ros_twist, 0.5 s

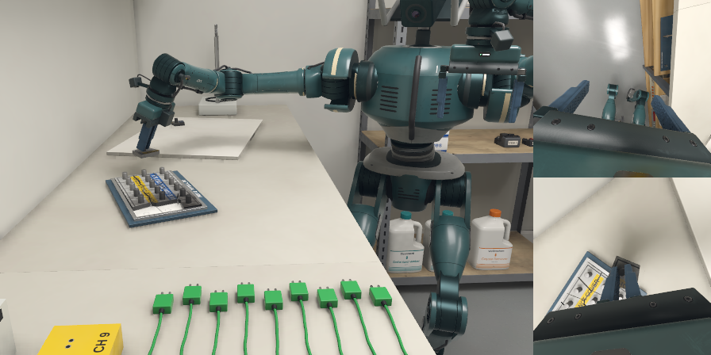R 425 -634 85, 2 -41 -91, -100 -6 1, 11. L 481 129 226, 0 0 -100, 0 -100 0, 110. Base. Camera 1433 73 391, -89 -33 -31, -35 94 0

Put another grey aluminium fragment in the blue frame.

right_twist: {linear: {x: 0.213, y: 0.143, z: 0.000}, angular: {x: 0.01, y: 0.00, z: 1.22}}
right_gripper: {position: 0.000}
left_twist: {linear: {x: 0.000, y: 0.000, z: 0.000}, angular: {x: 0.00, y: 0.00, z: 0.00}}
left_gripper: {position: 0.110}
cmd_vel: {linear: {x: 0.000, y: 0.000}, angular: {z: 0.000}}
